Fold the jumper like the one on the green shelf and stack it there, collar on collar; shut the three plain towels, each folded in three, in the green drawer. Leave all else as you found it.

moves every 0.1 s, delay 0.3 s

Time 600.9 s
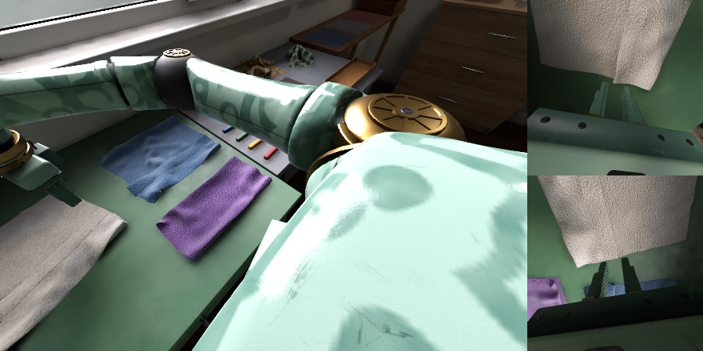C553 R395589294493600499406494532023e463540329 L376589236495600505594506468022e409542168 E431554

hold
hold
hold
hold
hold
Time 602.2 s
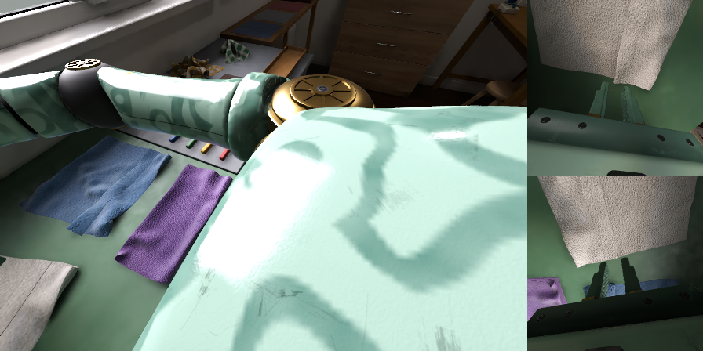C553 R386589273493600498401494515023e446540320 L378589213494600504599506486022e423542152 E421554

E662471
E664470
E658471
E644474
E623478
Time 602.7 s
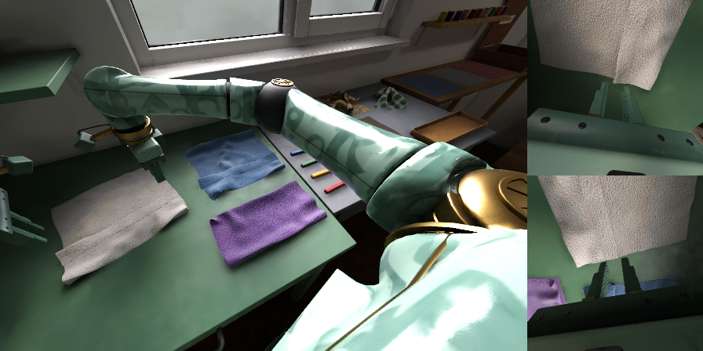C546 R444591341494600503438494578023e520542334 L396591302499600507563506422022e388544227 E464546

E595483
E563489
hold
hold
hold
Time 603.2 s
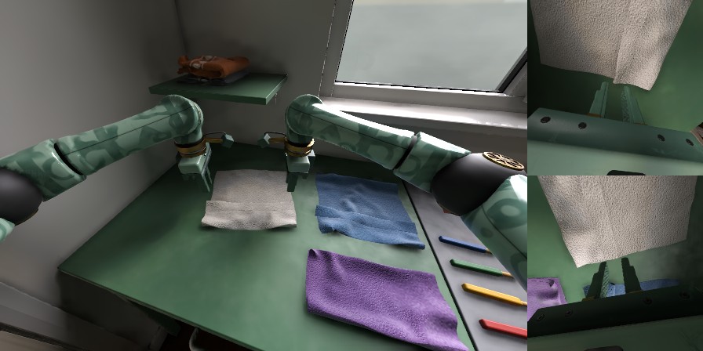C538 R527593353497600506502494600023e581544299 L466594354504600506498506400022e411546301 E504539

hold
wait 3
B498500499
B490501496
L500499499 B479502492
R500497497501500500500 B469502487
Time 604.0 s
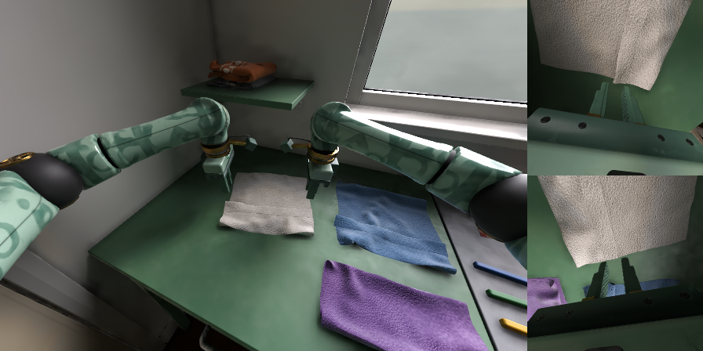C538 R536594350498600507510494599023e586544293 L475594356504600506490506401022e417546308 E508538

B459503483
B451504480
B444505477
B439505475
B434506473
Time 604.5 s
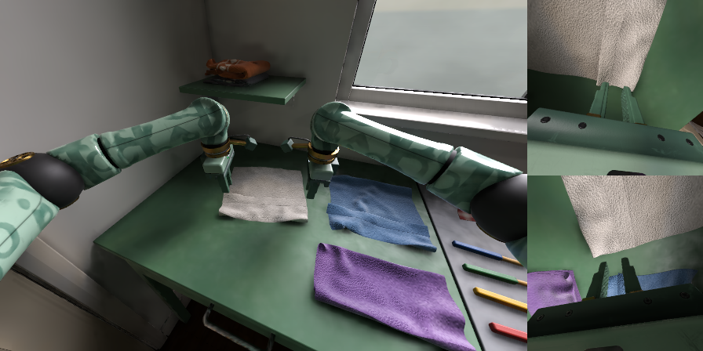C538 R536594350497600507510493599023e586544292 L475594356504600506490506401022e417546308 E508538

B433506473
B432506473
B435505474
B440505476
B447505478
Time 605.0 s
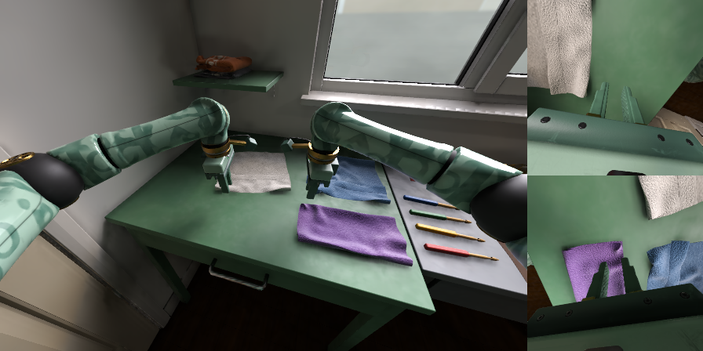C538 R536594350497600507510493599023e586544293 L475594356504600506490506401022e417546308 E508538

B454504481
B463503485
R500500500 B472502489
B484501494
hold
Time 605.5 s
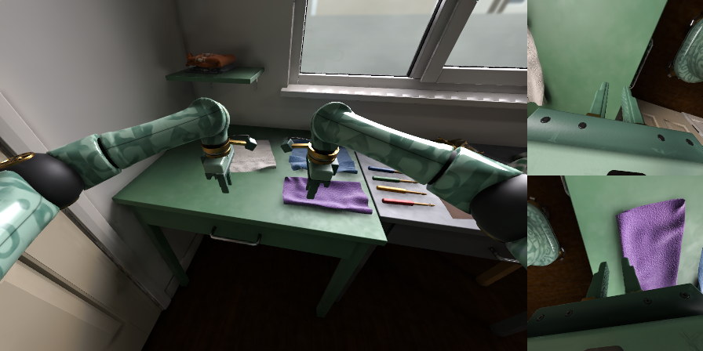C538 R536594350497600507510493599023e586544293 L475594356504600506490507401022e417546308 E508538

hold
hold
hold
hold
hold
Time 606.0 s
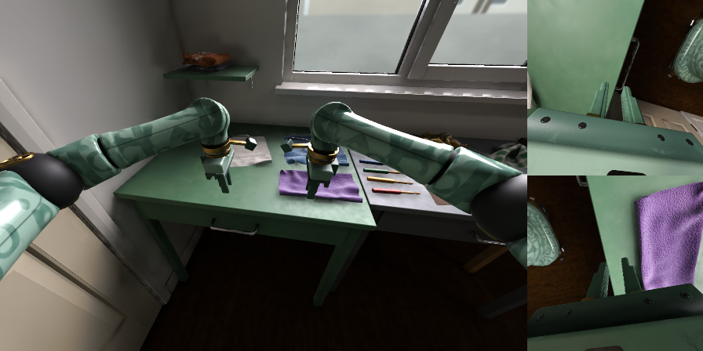C538 R536594350497600507510493599023e586544292 L475594356504600506490506401022e417546308 E508538

hold
B494500500
B482500500
B468500499
B455500499
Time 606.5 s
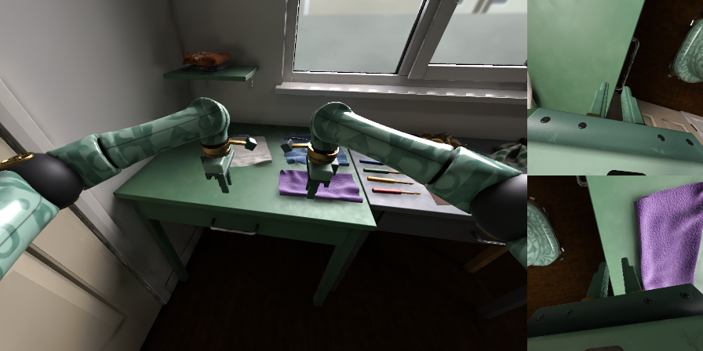C538 R536594350498600507510493599023e586544293 L475594356504600506490506401022e417546308 E508538

B446500499
B444500499
B446500499
B453500499
B465500499
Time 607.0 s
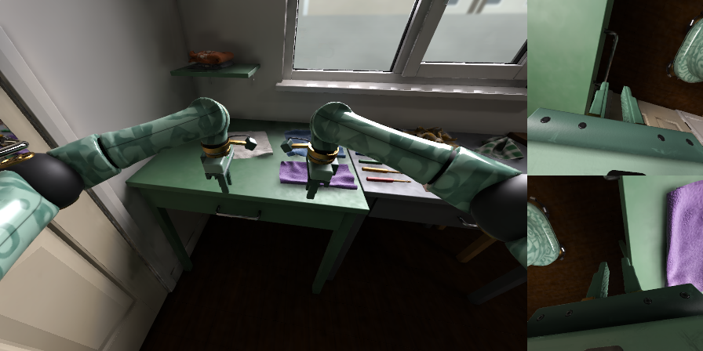C538 R536594350497600507510493599023e586544293 L475594356504600506490506401022e417546308 E508538

B479500500
hold
hold
hold
hold
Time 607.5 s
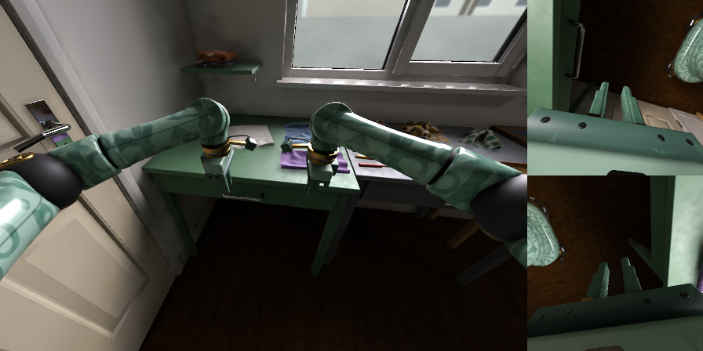C537 R536593351498600507510493599023e586545294 L475594357504600506490507401022e417547309 E508538

L500502500504500500500
L500508502507500500503
L500512504511500499500
L500515506515500499505
L501517507517501499500
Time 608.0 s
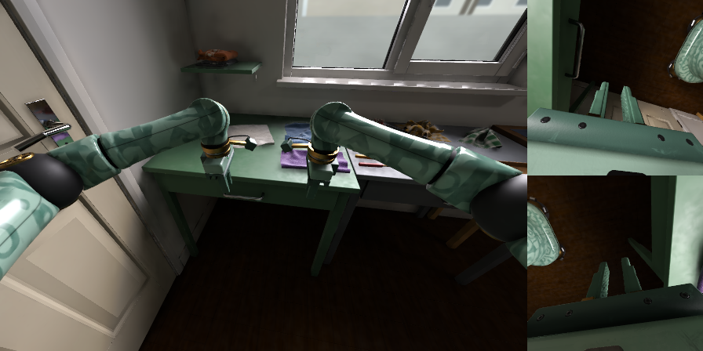C538 R536594350498600507510493599023e586544293 L475594357504600508490509401022e416547308 E508538

L502518509517501499500
L502519510516501498500
L502519510516500498505
L502520511517500499500
L502521512517500499500
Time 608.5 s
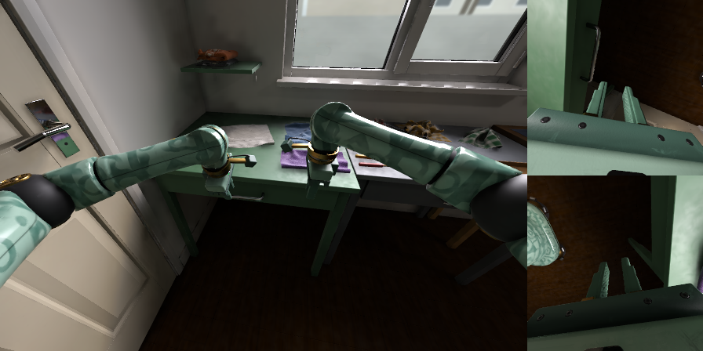C538 R536594350497600507510493599023e586544293 L476603360505594534489534407027e411555304 E508538

L502522513517500498500
L503522514517500498504
L504523517517500498500
L504524521517500498500
L504526524517500498500
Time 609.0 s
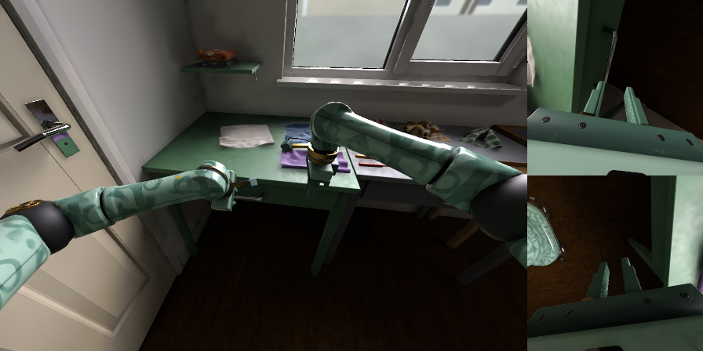C538 R536594350497600507510493599023e586544293 L477616367508578562490563423037e409569299 E508538

L505526525516500498503
L505522521513500498500
L503516515510500499500
L501509507506500499500
R500500499
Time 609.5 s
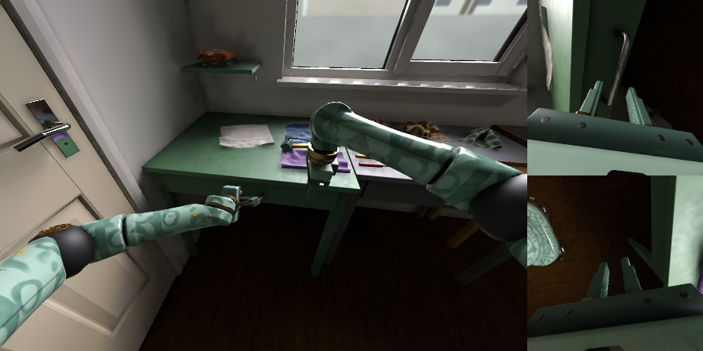C538 R536594350498600507510493599023e586544293 L479628378511558581492582443039e414579297 E508538

hold
hold
hold
hold
hold
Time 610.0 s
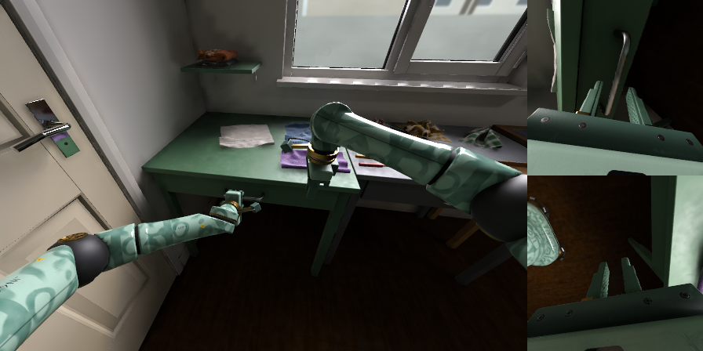C538 R536594350498600507510493599023e586545293 L480632382512550586493587450039e417583296 E508538

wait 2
L500501503
L501503506500500500497
L501505510
L501506513
L502506514
L502506513500500501497
L502505511
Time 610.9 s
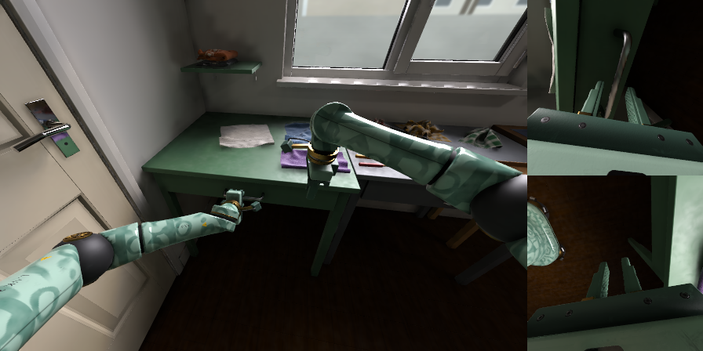C538 R536594350498600507510493599023e586545293 L480634386512550586493587450036e421583297 E508538

L501503508
hold
L500500500
hold
hold
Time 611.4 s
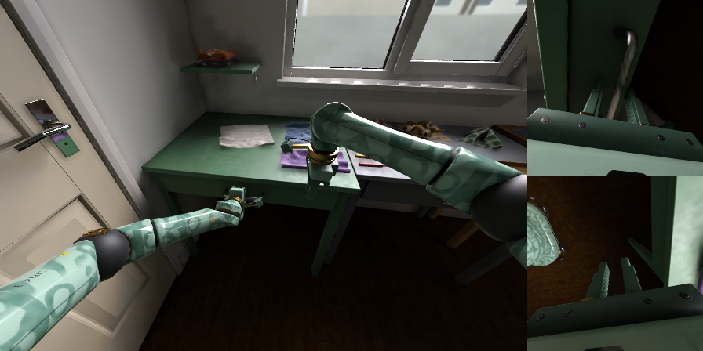C538 R536594350498600507510493599023e586545293 L481637392511550586493587450033e426583299 E508538

L500499500500499500467
hold
L500499499
L500498500501500499500
hold
hold
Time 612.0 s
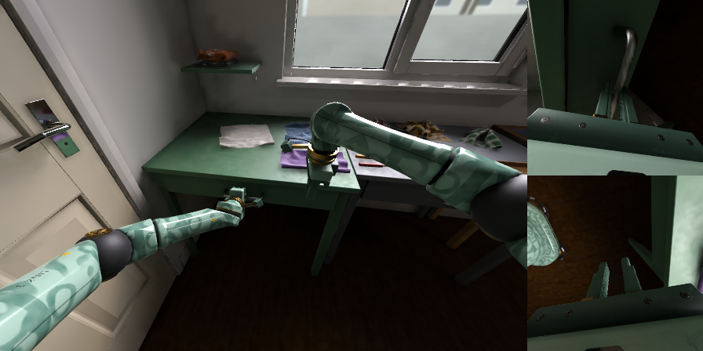C538 R536594350498600507510493599023e586545293 L481638392511550586493586450012e427583299 E508538

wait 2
L500498499
L500498496
L499498492
L498498487
L498498482
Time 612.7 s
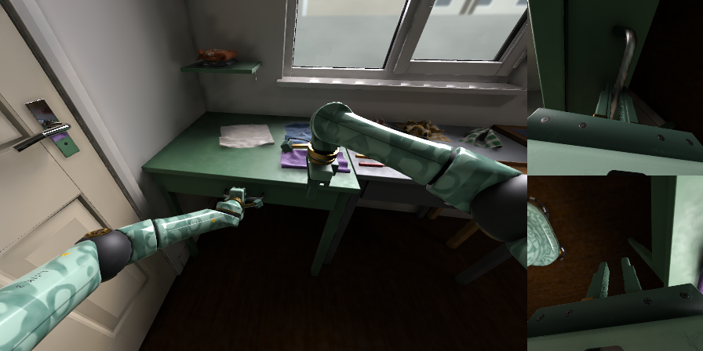C538 R536594350498600507510493599023e586544293 L481638392511550586492587451012e427583298 E508538

L497498478
L497498474
L496498472
L496498471
L497498472
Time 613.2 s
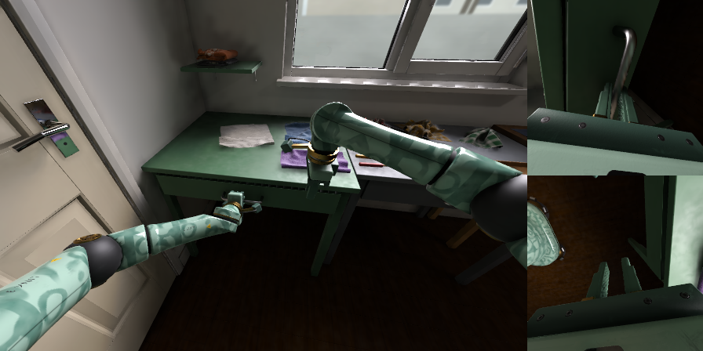C538 R536594350497600507510493599023e586544292 L480638384511550586492587451012e420585294 E508538

L497498471
L497498471
L497498471
L497498471
L497498472
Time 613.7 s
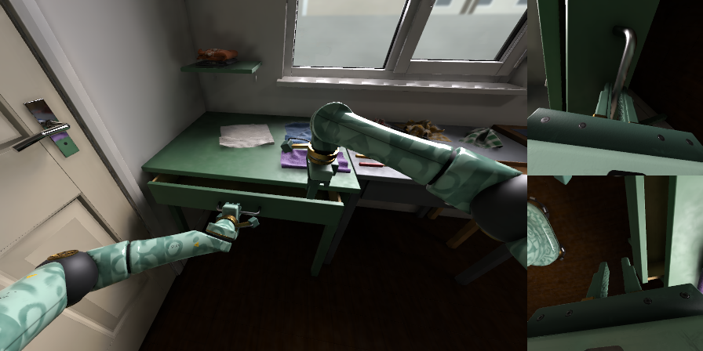C538 R536594350497600507510493599023e586544292 L478638371511550586492587451012e413588289 E508538

L498498472
L498498475
L499498477
L500498484
L501498491
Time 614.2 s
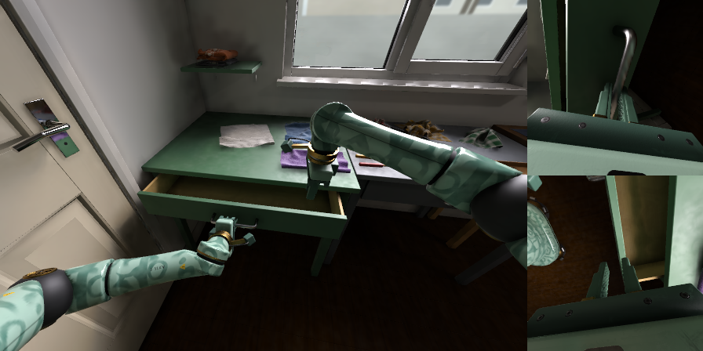C538 R536594350497600507510493599023e586544292 L476638356511550586492587451012e406591282 E508538

hold
hold
L502498496
L501498494
L501498491500500499500
L501498490
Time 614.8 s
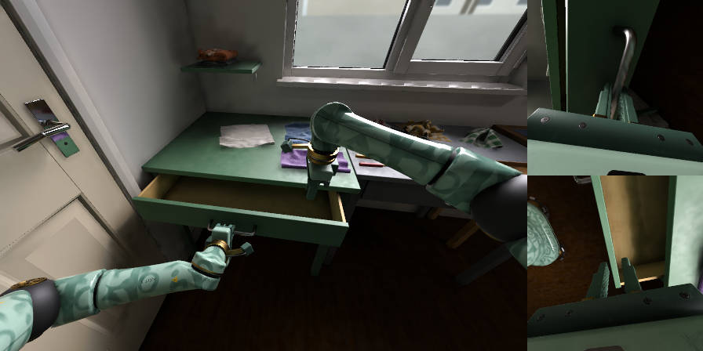C538 R536594350498600507510493599023e586544292 L475638350511550586492587451012e404592279 E508538

L501498491
L501498491
L501498491
L501498491
L501498491
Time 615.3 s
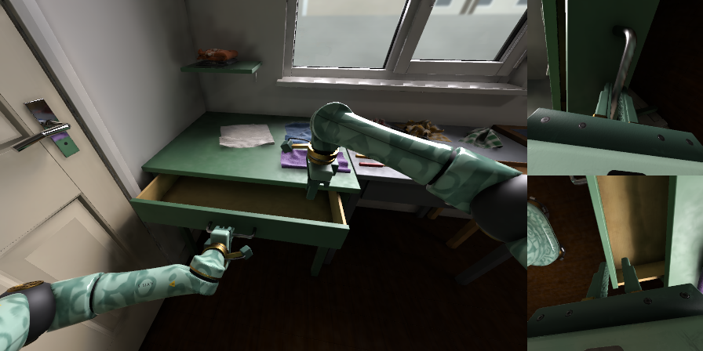C538 R536594350498600507510493599023e586544292 L475638348511550586492587451012e403593277 E508538

L501498491
L501498491
L501498491
L501498491
L501498491
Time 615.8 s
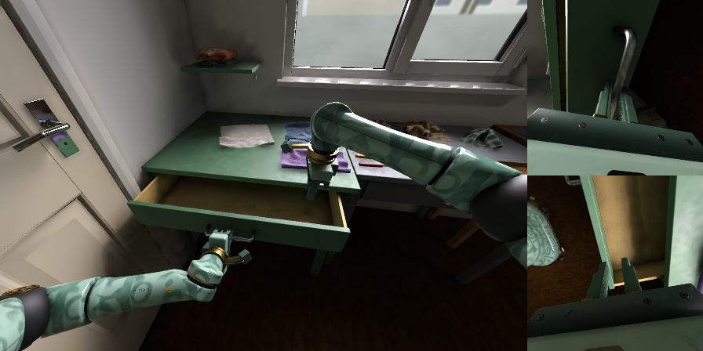C538 R536594350498600507510493599023e586544292 L474637345511550586492587451012e402593276 E508538

L501498491
L501498491
L502498491
L502498491
L501498490500500500500
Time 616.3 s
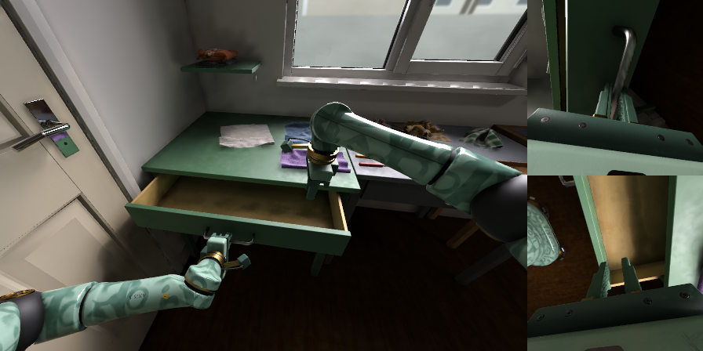C538 R536594350498600507510493599023e586544292 L474637341511550586492587451012e401594274 E508538

L501498490
L501498491
L502498491
L502498491
L502498491
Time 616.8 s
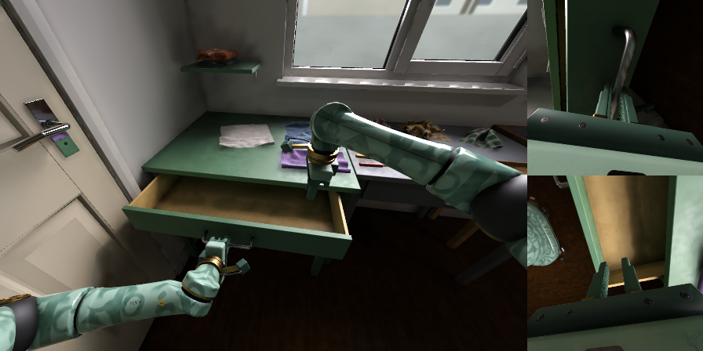C538 R536594350498600507510493599023e586544292 L474637338511550586492587451012e400594272 E508538

L502498491500501499500
L501498490
L501498490
L502498490
L502499491
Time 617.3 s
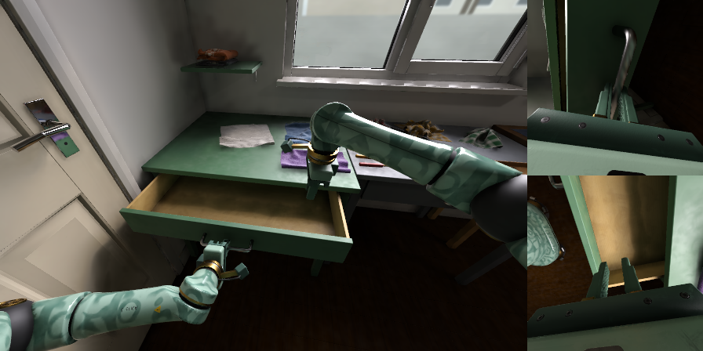C538 R536594350498600507510493599023e586544292 L473637335511550586492587451012e399595270 E508538

L502499491
L502499490
L502499490
L502499490
L502499490
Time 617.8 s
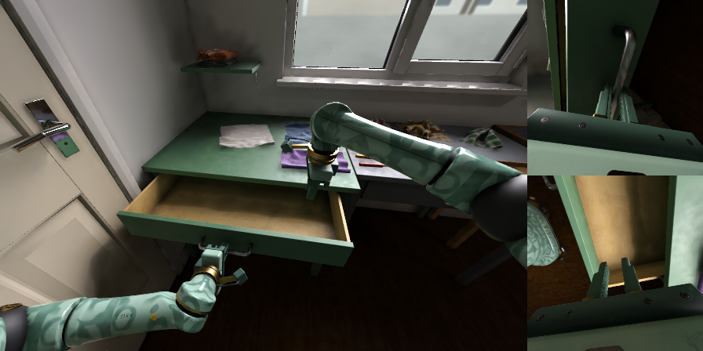C538 R536594350498600507510493599023e586544292 L473637333511550586492587451012e398595269 E508538

L502499490
L502499491
L502499491
L502499491
hold
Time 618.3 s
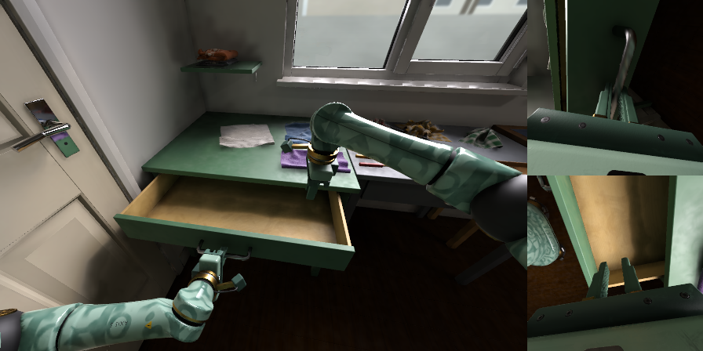C538 R536594350498600507510493599023e586544292 L472637329511549586492587451012e397595267 E508538

hold
hold
L500499499500500500500
hold
hold
hold
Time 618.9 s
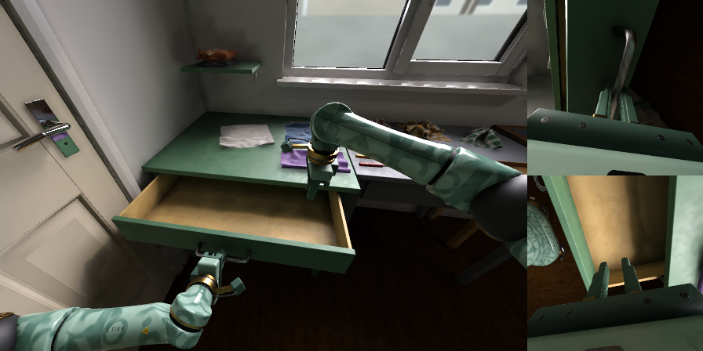C538 R536594350498600507510493599023e586544292 L472637328511549586492587451012e397595266 E508538

L501499499500500500521
hold
hold
hold
hold
hold
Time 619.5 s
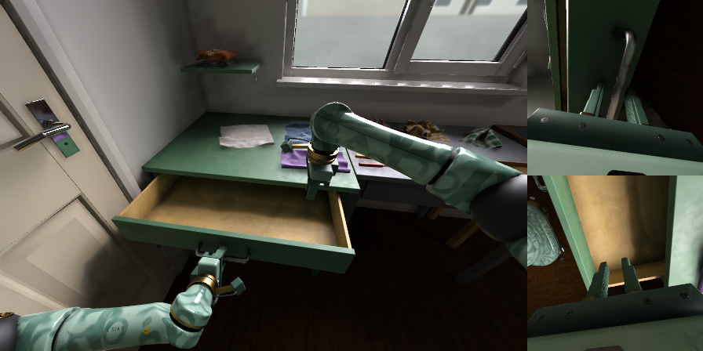C538 R536594350498600507510493599023e586545293 L472637328511549586492587451033e397596267 E508538

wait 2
L500496490499501499500
L499491480
L498486477497501499500
L498483479494500500500
L499480484490499501500
L500477488487499502500
